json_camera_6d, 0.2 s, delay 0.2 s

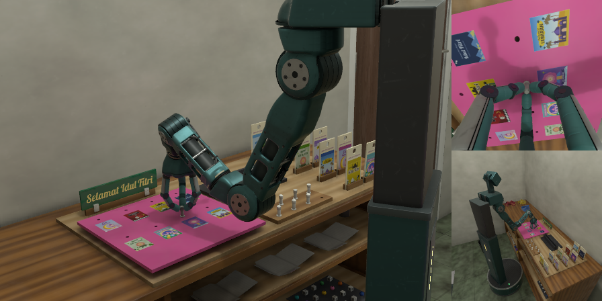R -118 148 1542, 4 96 29, 1 29 -96, 12, tips 0 -13 150, 12 7 151, -13 8 151. Base. Camera 676, -4 -95 -30
{"arm": {"position": [-0.118, 0.148, 1.542], "rotation": [0.999, -0.042, -0.006, 0.006, 0.291, -0.957], "gripper": 0.012, "thumb": [0.000, -0.013, 0.150], "index": [0.012, 0.007, 0.151], "middle": [-0.013, 0.008, 0.151]}, "base": [0.000, 0.000, 0.000]}

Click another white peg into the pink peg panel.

{"arm": {"position": [-0.063, 0.111, 1.557], "rotation": [0.996, -0.015, -0.083, -0.075, 0.295, -0.953], "gripper": 0.029, "thumb": [0.000, -0.022, 0.152], "index": [0.019, 0.011, 0.152], "middle": [-0.019, 0.011, 0.152]}, "base": [0.000, 0.000, 0.000]}
